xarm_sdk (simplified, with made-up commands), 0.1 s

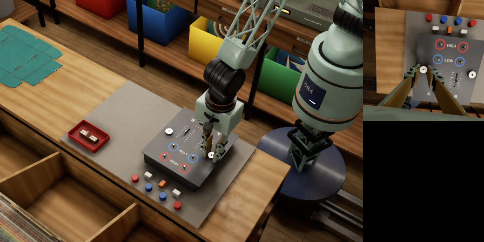R 736 137 98, 0 0 -100, 41 -91 0, 24. Base. Camera 1252 761 1154, -35 -56 -75, -87 49 4
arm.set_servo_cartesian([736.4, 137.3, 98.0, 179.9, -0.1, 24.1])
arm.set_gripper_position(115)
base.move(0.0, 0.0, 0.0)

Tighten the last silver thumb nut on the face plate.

arm.set_servo_cartesian([736.4, 137.3, 98.0, 179.9, -0.1, 41.1])
arm.set_gripper_position(190)
base.move(0.0, 0.1, 0.0)
